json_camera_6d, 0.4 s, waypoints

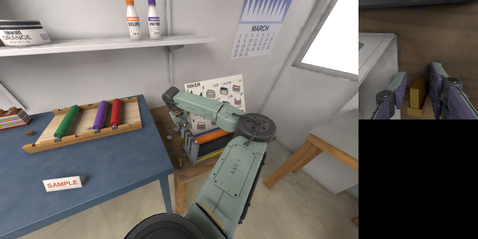R 30 53 734, 27 67 69, -88 46 -10, 30. Base. Head -15 39. Camera 1355, 0 -77 -64
{"arm": {"position": [0.030, 0.053, 0.734], "rotation": [0.391, 0.584, -0.712, -0.880, 0.464, -0.103], "gripper": 0.030}, "base": [0.000, 0.000, 0.000], "head": [-0.270, 0.689]}

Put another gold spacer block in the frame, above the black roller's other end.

{"arm": {"position": [0.030, 0.053, 0.734], "rotation": [0.399, 0.581, -0.709, -0.877, 0.469, -0.109], "gripper": 0.000}, "base": [0.000, 0.000, 0.000], "head": [-0.270, 0.689]}
